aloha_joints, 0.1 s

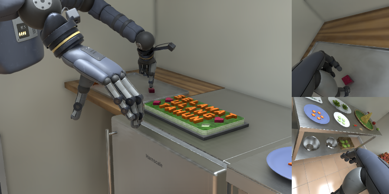R joints -6 104 2 122 75 -49 43, 473 -387 252, 0 0 -100, 100 0 0, 96, tips 15 -12 123, 21 106 124, 4 106 125, -13 107 122, -28 104 102. L joints 21 85 -51 105 44 -83 128, 361 579 46, 0 0 -100, 13 -99 0, 26, tips 15 -18 125, 15 -75 125, 6 -44 74, -10 -40 66, -22 -39 60. Torso joints 773. Base. Camera 696 -1068 510, -20 93 -30, 98 21 -2
[0.364, 1.484, -0.885, 1.825, 0.777, -1.456, 2.231, 0.27, 0.015, -0.018, 0.125, 0.015, -0.075, 0.125, 0.006, -0.044, 0.074, -0.010, -0.040, 0.066, -0.022, -0.039, 0.060, -0.104, 1.813, 0.034, 2.124, 1.310, -0.862, 0.749, 1.00, 0.015, -0.012, 0.123, 0.021, 0.106, 0.124, 0.004, 0.106, 0.125, -0.013, 0.107, 0.122, -0.028, 0.104, 0.102, 0.773, 0.000, 0.000, 0.000]

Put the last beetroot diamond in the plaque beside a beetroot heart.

[0.360, 1.476, -0.888, 1.818, 0.769, -1.451, 2.234, 0.20, 0.015, -0.023, 0.125, 0.015, -0.070, 0.125, 0.006, -0.044, 0.074, -0.010, -0.040, 0.066, -0.021, -0.039, 0.059, -0.105, 1.813, 0.035, 2.123, 1.310, -0.861, 0.749, 1.00, 0.015, -0.012, 0.123, 0.021, 0.106, 0.124, 0.004, 0.106, 0.125, -0.013, 0.107, 0.122, -0.028, 0.104, 0.102, 0.773, 0.000, 0.000, 0.000]
